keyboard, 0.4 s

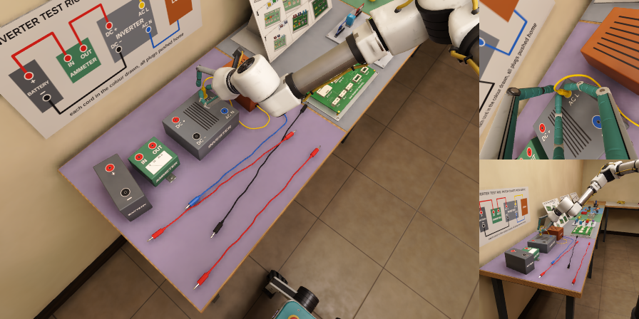R -90 713 612, -48 72 50, 59 69 -42, 18, tips 0 -16 198, 18 8 199, -10 4 198. Base. Camera 819, 3 88 47, 100 -3 0

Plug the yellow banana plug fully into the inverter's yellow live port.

> r5 w3 k15 e5 l12 x2 index -2 -1 0
